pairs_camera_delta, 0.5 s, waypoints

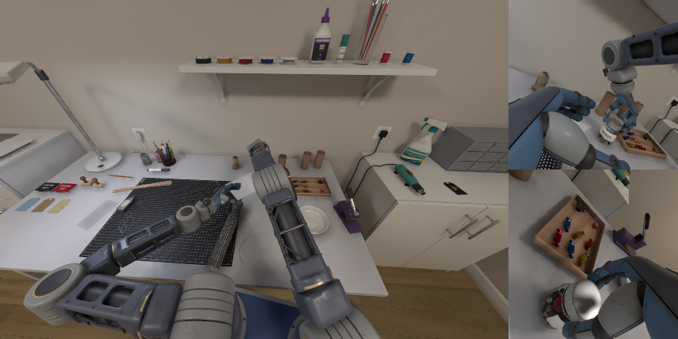R 118 60 892, 0 76 65, 96 18 -21, 55, tips 12 5 104, 19 73 105, 5 72 105, -8 36 49. L -64 101 715, 98 3 21, 13 69 -71, 76, tips 13 5 104, 18 -84 105, 3 -83 105, -10 -84 102. Camera 697, 0 -76 -65

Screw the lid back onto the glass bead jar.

R: position x=+0 y=-16 z=-14 grip=+20 thumb thumb_x=+0 thumb_y=-10 thumb_z=+0 index index_x=+1 index_y=+10 index_z=+0 middle middle_x=+0 middle_y=+12 middle_z=+0 ring ring_x=+0 ring_y=-2 ring_z=+6 | L: position x=+0 y=+0 z=+0 grip=-1 thumb thumb_x=+0 thumb_y=+0 thumb_z=+0 index index_x=+0 index_y=+0 index_z=-1 middle middle_x=+0 middle_y=-1 middle_z=-1 ring ring_x=+0 ring_y=+0 ring_z=+0
